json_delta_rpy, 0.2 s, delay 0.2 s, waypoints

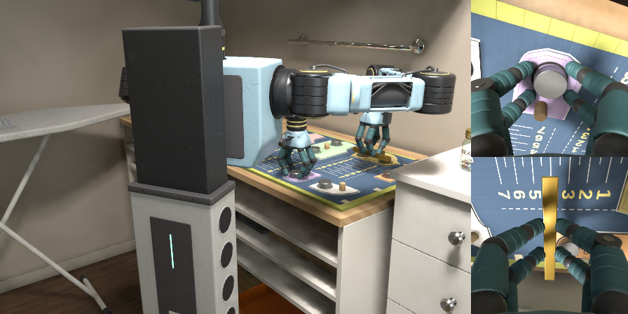R 464 -298 87, -10 6 -99, 86 -49 -11, 7, tips 19 -11 130, 19 12 130, -19 12 130, -19 -11 130. L 359 -101 30, 0 0 -100, 25 97 0, 32, tips 19 24 131, 19 -24 131, -19 -24 131, -19 25 131. Base. Camera -890 -541 506, 85 44 -31, 45 -89 -4

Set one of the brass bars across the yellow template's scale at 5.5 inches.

{"right": {"position": {"x": 2.2, "y": 17.9, "z": 0.0}, "rotation": {"roll": 0.1, "pitch": 0.2, "yaw": 0.2}, "grip": 0.00, "thumb": {"thumb_x": 0.0, "thumb_y": 24.8, "thumb_z": -13.7}, "index": {"index_x": 0.0, "index_y": -38.9, "index_z": -30.9}, "middle": {"middle_x": 0.0, "middle_y": -38.1, "middle_z": -27.7}, "ring": {"ring_x": 0.0, "ring_y": 36.9, "ring_z": -27.4}}, "left": {"position": {"x": 0.0, "y": 0.0, "z": 20.0}, "rotation": {"roll": 0.0, "pitch": -0.1, "yaw": -0.5}, "thumb": {"thumb_x": 0.1, "thumb_y": -0.2, "thumb_z": 0.0}, "index": {"index_x": 0.0, "index_y": 0.2, "index_z": 0.1}, "middle": {"middle_x": 0.0, "middle_y": 0.2, "middle_z": 0.0}, "ring": {"ring_x": 0.0, "ring_y": -0.3, "ring_z": 0.0}}, "base": {"forward": -0.2, "left": -0.5, "turn_left": 0.0}}
